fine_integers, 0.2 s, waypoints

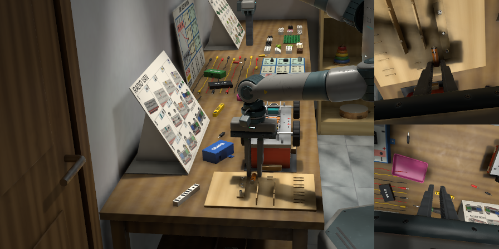R 488 -324 268, 0 0 -100, 35 94 0, 16. L 661 308 25, 0 0 -100, 91 -41 0, 20. Base. Camera 1076 1739 760, -14 -92 -36, -98 18 -6
48796,-32362,26834,-5620,-30891,11,1589,66104,30824,2460,26376,16994,-9,1963,0,0,0

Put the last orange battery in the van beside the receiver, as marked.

48812,-32425,26806,-5673,-30891,0,1589,65907,30860,2660,26379,16924,25,0,-8,6,2
